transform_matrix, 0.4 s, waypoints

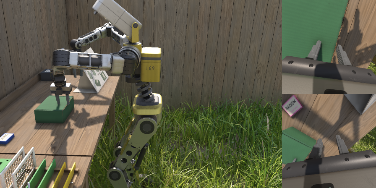R 428 -231 962, 0 0 -100, -63 -78 0, 40. L 446 43 873, 1 -19 -98, -100 -3 0, 46. Base. Camera -94 1491 1483, 5 -94 -35, -100 -6 2
right matrix: 0.780 -0.625 0.002 0.428 -0.625 -0.780 0.000 -0.231 0.002 -0.001 -1.000 0.962; gripper: 0.040
left matrix: 0.031 -0.999 0.008 0.446 -0.981 -0.032 -0.194 0.043 0.194 -0.002 -0.981 0.873; gripper: 0.046
base: 0.000 0.000 0.000

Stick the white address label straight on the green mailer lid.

right matrix: 0.780 -0.625 0.002 0.428 -0.625 -0.780 0.000 -0.231 0.001 -0.001 -1.000 0.962
left matrix: 0.032 -0.999 0.003 0.445 -0.980 -0.032 -0.195 0.042 0.195 0.003 -0.981 0.869
